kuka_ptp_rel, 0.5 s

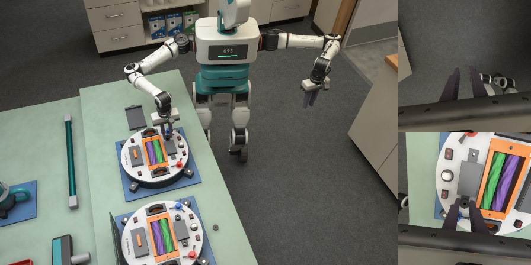R joints 75 56 -68 95 -97 101 -160, 484 -327 122, 0 0 -100, 28 -96 0, 24. L joints 112 78 -96 110 100 -103 52, 382 399 208, 0 0 -100, 32 -95 0, 25. Torso joints 365. Base. Camera 1573 -201 1440, -64 2 -77, 4 100 -1

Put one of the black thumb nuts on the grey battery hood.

R: PTP_REL {A1 -1.03, A2 0.07, A3 -0.41, A4 -0.15, A5 -0.62, A6 -1.25, A7 -0.26}
R: GRIP(0.0)
L: PTP_REL {A1 -0.02, A2 -0.12, A3 -0.02, A4 -0.10, A5 0.00, A6 0.01, A7 0.02}
